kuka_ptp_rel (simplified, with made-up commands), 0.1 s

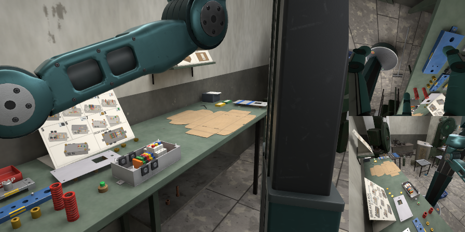R joints -52 66 33 29 -102 100, 409 466 153, 10 -21 -97, 75 -63 21, 148, tips 0 -91 148, 79 46 149, -79 45 148. Torso joints 712. Base. Camera -31 483 433, 31 -91 -27, -95 -31 -6

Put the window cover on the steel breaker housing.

PTP_REL {A1 2.07, A2 -0.63, A3 0.41, A4 -1.57, A5 -2.32, A6 -5.66}
